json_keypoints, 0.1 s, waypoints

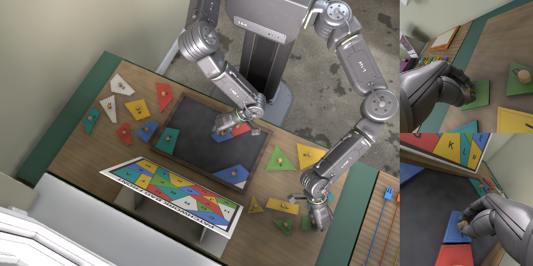R 447 25 46, 1 -5 -100, 60 -80 4, 6, tips 12 30 105, 20 47 105, 5 50 106, -8 32 52, -18 33 46. L 602 440 36, -1 0 -100, -59 -81 1, 12, tips 13 -27 105, 20 -52 105, 5 -51 106, -9 -34 56, -18 -33 50. Base. Camera 933 196 1280, -33 -19 -92, -45 89 -1
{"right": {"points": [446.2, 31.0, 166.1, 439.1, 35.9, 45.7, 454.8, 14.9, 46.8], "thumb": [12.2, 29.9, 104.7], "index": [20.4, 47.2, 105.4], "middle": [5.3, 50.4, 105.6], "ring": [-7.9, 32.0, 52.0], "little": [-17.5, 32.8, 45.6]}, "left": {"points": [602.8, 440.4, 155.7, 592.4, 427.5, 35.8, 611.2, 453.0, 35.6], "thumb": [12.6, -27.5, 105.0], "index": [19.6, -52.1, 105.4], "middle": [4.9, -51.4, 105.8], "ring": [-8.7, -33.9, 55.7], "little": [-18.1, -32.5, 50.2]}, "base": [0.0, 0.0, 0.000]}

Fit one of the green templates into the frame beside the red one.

{"right": {"points": [443.6, 29.1, 160.9, 438.0, 32.4, 40.7, 450.1, 16.5, 41.4], "thumb": [13.0, 38.9, 101.9], "index": [19.3, 43.1, 104.1], "middle": [5.2, 46.5, 104.1], "ring": [-8.1, 32.8, 51.5], "little": [-17.3, 32.9, 45.4]}, "left": {"points": [601.5, 440.2, 154.1, 595.3, 432.4, 34.1, 607.3, 448.4, 34.1], "thumb": [12.7, -29.4, 104.3], "index": [19.7, -44.1, 105.5], "middle": [4.9, -49.6, 105.3], "ring": [-7.9, -33.2, 54.8], "little": [-17.9, -32.5, 50.2]}, "base": [0.6, -0.6, 0.000]}
